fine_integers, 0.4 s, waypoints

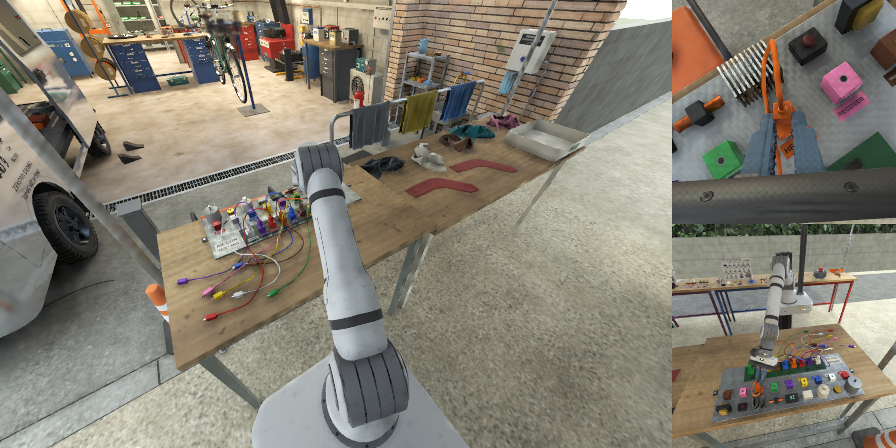R 823 -284 66, 53 -31 -79, -50 -86 1, 13. Base. Camera -7 105 708, 60 -39 -70, -54 -84 0
82273,-28375,6644,27189,-7306,9354,1259,0,0,0

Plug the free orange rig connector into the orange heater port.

82183,-28308,4165,27199,-7292,9337,44,1,-1,1
